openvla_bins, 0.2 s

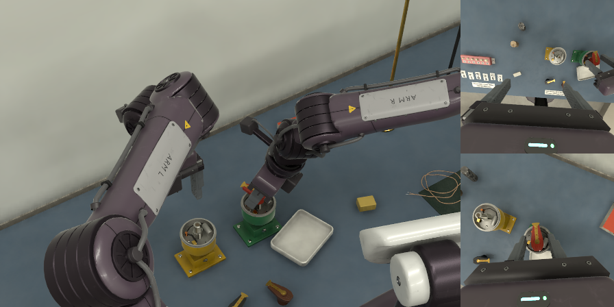R 54 75 1402, -30 48 82, 51 -65 56, 44. L -107 85 1193, 2 67 74, 86 -39 34, 110. Camera 1208, -2 -67 -74

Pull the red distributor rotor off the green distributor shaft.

128 129 129 128 128 128 102 128 128 128 128 128 128 255
